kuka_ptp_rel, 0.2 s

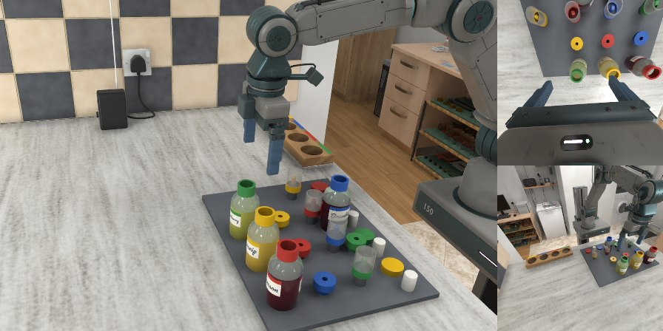R joints -4 35 -9 68 2 78 -4, 653 -24 207, -1 -6 -100, -2 100 -6, 110. Torso joints 546. Camera 961 711 603, -32 -82 -47, -94 33 6

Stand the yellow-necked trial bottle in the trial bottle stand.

PTP_REL {A1 -1.82, A2 2.16, A3 4.17, A4 -2.92, A5 -0.89, A6 0.24, A7 6.60}
SET_torso({t1 -1.7})
